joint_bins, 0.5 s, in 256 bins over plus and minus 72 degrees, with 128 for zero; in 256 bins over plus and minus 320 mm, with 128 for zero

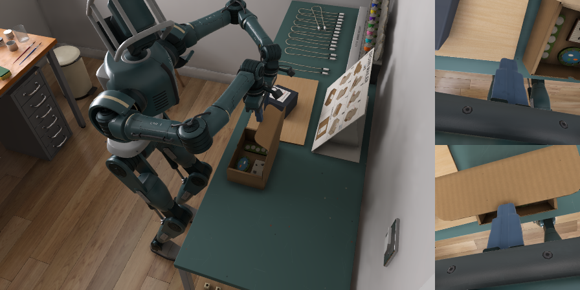R joints 101 9 -86 86 -88 95 -102, 466 27 268, 15 0 -99, -1 -100 0, 0. L joints 99 58 -100 108 -80 79 -131, 440 230 171, 0 -17 -99, 1 -99 17, 0. Torso joints 398. Base. Camera 697 -909 1220, -26 61 -75, 94 34 -5

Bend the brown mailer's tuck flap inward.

120 129 122 134 120 120 132 1 128 128 128 128 128 128 128 1 128 128 128 128
